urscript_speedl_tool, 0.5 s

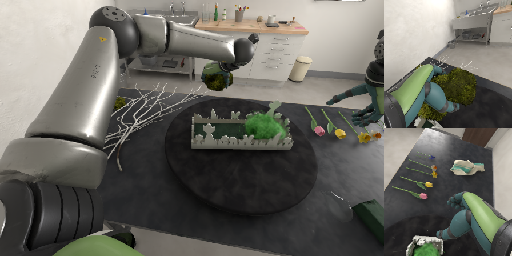R 481 321 422, -23 89 40, 88 36 -30, 78, tips 15 0 125, 21 93 126, 4 93 125, -13 94 122, -27 95 107. L 105 339 645, 15 93 33, 73 12 -68, 57, tips 16 -1 124, 21 -75 125, 4 -72 125, -12 -67 122, -28 -69 109. Camera 556, 0 69 72, 100 0 0

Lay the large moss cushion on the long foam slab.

speedl(in_tool([0.000, 0.000, 0.000, 0.00, 0.00, 0.00]), a=5) # right
rq_move(48) # right
set_thumb([0.000, 0.000, 0.000]) # right
set_index([0.000, 0.000, 0.000]) # right
set_middle([0.000, 0.000, 0.000]) # right
set_ring([0.000, 0.000, 0.000]) # right
set_little([0.000, 0.000, 0.000]) # right
speedl(in_tool([-0.048, 0.070, -0.024, -0.28, -0.09, 0.67]), a=5) # left
rq_move(133) # left
set_thumb([0.000, 0.000, 0.000]) # left
set_index([0.000, 0.000, 0.000]) # left
set_middle([0.000, 0.000, 0.000]) # left
set_ring([0.000, 0.000, 0.000]) # left
set_little([0.000, 0.000, 0.000]) # left
